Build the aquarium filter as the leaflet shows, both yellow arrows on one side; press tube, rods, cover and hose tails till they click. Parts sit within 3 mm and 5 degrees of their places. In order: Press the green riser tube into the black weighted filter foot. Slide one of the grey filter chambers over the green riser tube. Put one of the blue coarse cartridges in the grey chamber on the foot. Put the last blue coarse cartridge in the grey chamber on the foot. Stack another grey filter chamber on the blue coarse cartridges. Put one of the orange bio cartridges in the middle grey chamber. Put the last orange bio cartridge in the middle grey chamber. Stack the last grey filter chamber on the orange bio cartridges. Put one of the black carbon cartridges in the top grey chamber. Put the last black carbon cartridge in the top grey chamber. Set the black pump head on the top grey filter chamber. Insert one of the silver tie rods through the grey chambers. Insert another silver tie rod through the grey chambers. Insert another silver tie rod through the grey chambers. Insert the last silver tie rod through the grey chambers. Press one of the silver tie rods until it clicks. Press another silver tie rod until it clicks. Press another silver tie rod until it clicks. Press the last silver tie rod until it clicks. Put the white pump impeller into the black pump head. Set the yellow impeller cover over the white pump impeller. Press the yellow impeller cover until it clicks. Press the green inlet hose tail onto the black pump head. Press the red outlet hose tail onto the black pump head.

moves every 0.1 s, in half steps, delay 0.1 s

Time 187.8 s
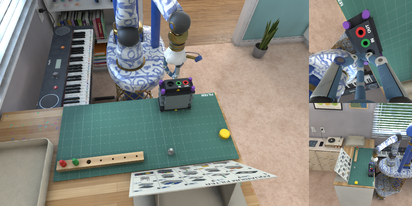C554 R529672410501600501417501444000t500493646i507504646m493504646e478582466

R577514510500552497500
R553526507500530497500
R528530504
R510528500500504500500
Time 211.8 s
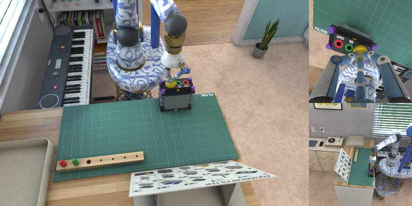C554 R521670403502600498400502500011t500486648i512505648m488506648e477582470

R500484500t500501499i500501499m500501498
hold
hold
hold
R494480495t500498500i502502500m498501500
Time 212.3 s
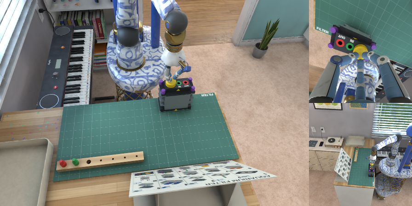C554 R521668403502600498400502500010t500487647i511506647m489507646e477581470

R481460485t500492500i507504500m493504501
R455458464t500490500i509505500m491505501
R426470442m493504500
R408488427i504503500
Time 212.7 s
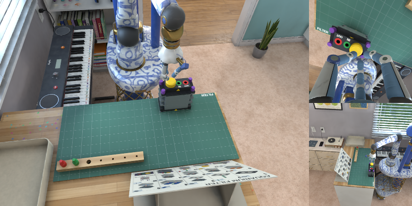C554 R514661397503600498400503500026t500478647i518510647m482510647e477581470

R400504420
R397516418
R398522416500500503500
R399526418
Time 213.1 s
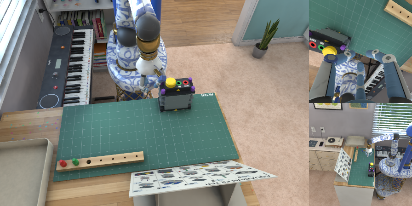C554 R492662380503600498400503500031t500476647i521512647m480512647e473582457

R399526418
R398526419499500502500
R398526419
R399526418500500503500e452534421
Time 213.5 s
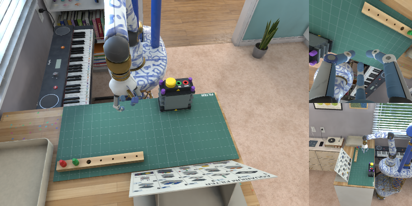C554 R470668363502600499400502500032t500476647i521512647m480512647e466587441

R399526418
R399528418
R401532419
R403540420
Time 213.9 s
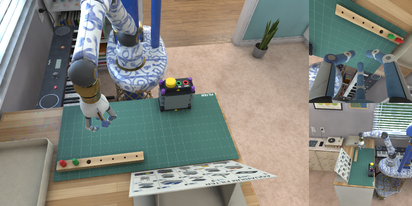C554 R448673346502600500400502500032t500476647i521512647m480512647e455598423

R406548423
R418562433498500503500
R434574445
R459568465
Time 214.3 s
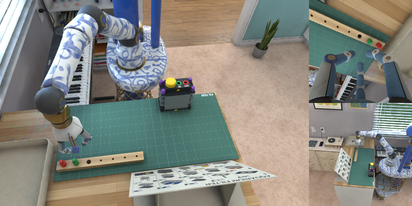C554 R429685331501600500400501500032t500476647i521512647m480512647e447615408

R481554482
R495534493
R500520497
R501510498
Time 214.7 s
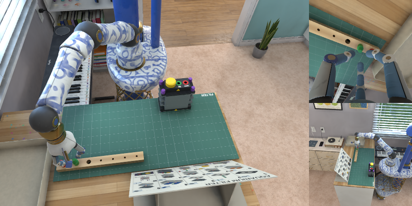C554 R424695327500600499400500500032t500476647i521512647m480512647e445619405

R503506500500500500500
hold
hold
hold
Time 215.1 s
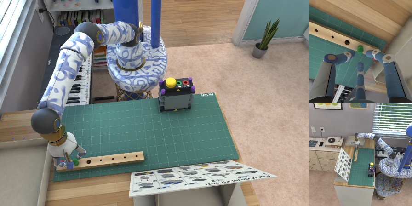C554 R424696327500600499400500500032t500476647i521512647m480512647e445619405

R503514500
R503528500501502498500
R503528500
R500522500
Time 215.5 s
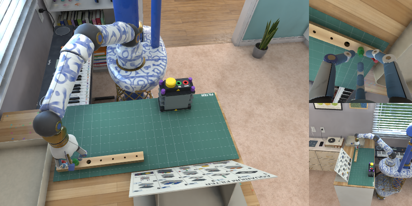C554 R425701327501600500400501500032t500476647i521512647m480512647e445621404

R500516500
R500514500
R500508500
hold
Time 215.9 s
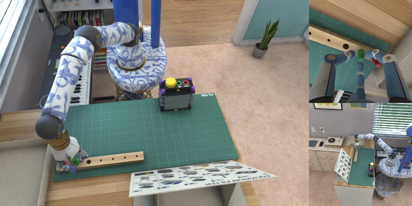C554 R425704327501600500400501500032t500476647i521512647m480512647e445622404

hold
Rt500506500i495497500m504498500
R500500500
Rt500506500i495497500m504497500
Rt500506500i495497500m504497500
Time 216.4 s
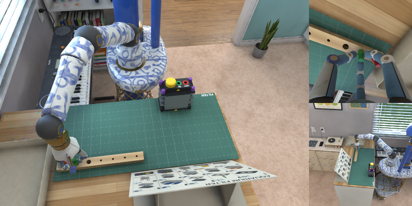C554 R425704327501600500400501500022t500482647i516510647m483510647e445622404

Rt500506500i495497500m504497500
Rt500506500i495497500m505498500
Rt500506500i495497500m505498500
Rt500502500i499499500m505498500
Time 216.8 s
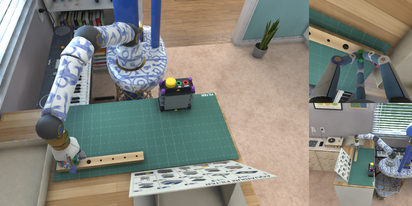C554 R425704327501600500400501500011t500489648i512507648m487507647e445622404

Rt500503498i495497497m504498498
Rt500507495i490494493m509495494
Rt500509495i488493493m510494493
Ri489494494
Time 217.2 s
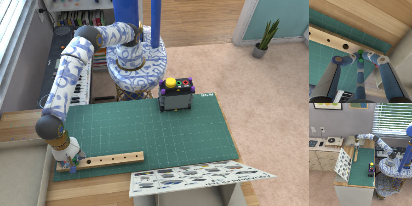C554 R425704327501600500400501500008t500489646i511506647m488507646e445622404

R500484500m509495495
R500458500
R508428509e502474517
R525402520
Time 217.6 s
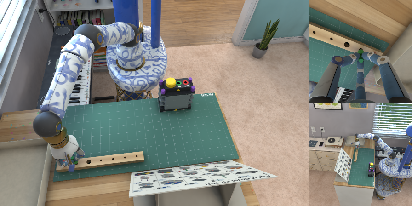C554 R426695327501600500400501500008t500490646i511506647m488507646e445619406

R548394536
R571402552t500509496i488493493m511493494
R589420565t500510495i486492492m513493493
R598438575m513492492
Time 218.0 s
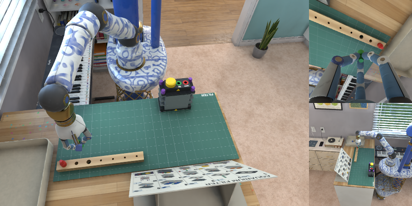C554 R440675338500600499400500500008t500490646i511506647m488506646e453602418

R606452579
R609462581t500511495
R611470583
R611472583503498500500
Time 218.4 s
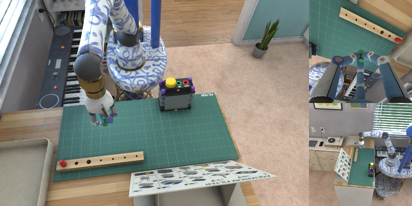C554 R463666355500600499400500501008t500490647i511506647m488506646e464589436

R611472583
R611472583
R611472583
R609472581
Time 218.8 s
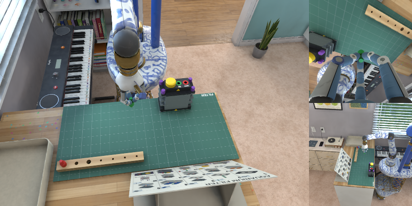C554 R487660373500600500400500500008t500490647i510506647m488506646e472583452

R611472583
R611472583
R612478584
R612486584
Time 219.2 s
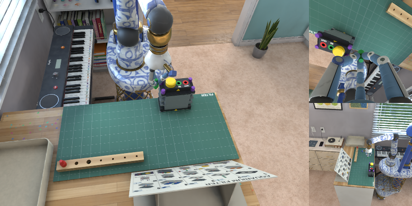C554 R511654390500600500400500500008t500490647i510506647m488506646e476582464

R603502576501500498500
R587524561
R559540542
R528546520m514493492
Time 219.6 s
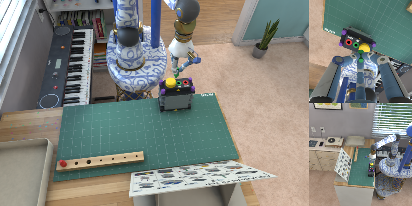C554 R529658404500600500400500500008t500490647i510506647m488506646e478582465

R506540505
R501528498
R501516498
R500508500
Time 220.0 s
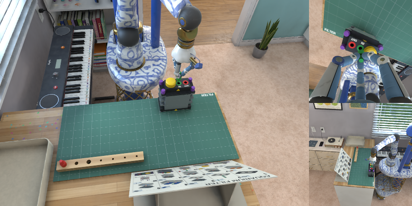C554 R530665404500600501400500500008t500490647i511506647m489507646e478582464

R499504502
hold
hold
hold
R501508498498500499500
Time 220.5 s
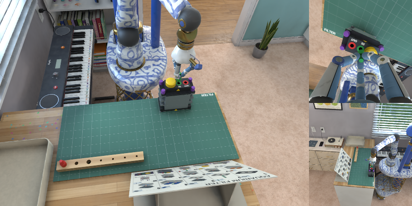C554 R530665404501600501400501500008t500490647i511506647m489507646e478582464

R503518500498500496500
R503520500
R500516500
R500510500
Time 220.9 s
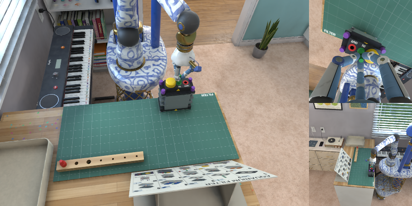C554 R530669404502600500400502500008t500490647i511506647m489507646e478582463

hold
hold
hold
R500510500t500521486i473485479m526485480
R500522500t500534472i459477457m540477459
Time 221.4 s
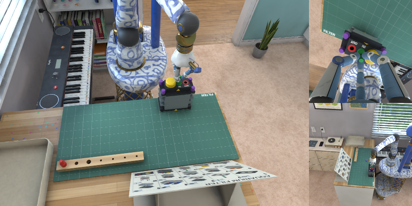C554 R530670404502600500400502500007t500490647i511506647m489507646e478582463

R500528500t500541461i454474439m545474441
R500532500t500539462i454473438m545474440
R500532500m545474441
R500530500t500539462
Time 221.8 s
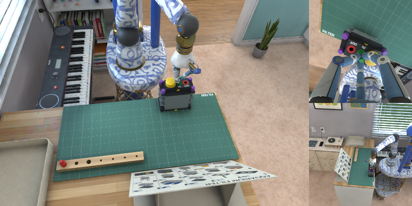C554 R530671404502600499400502500006t500492645i510506646m489507645e478582462

R500516500i454473439
R500502500
R500500500
R499500502
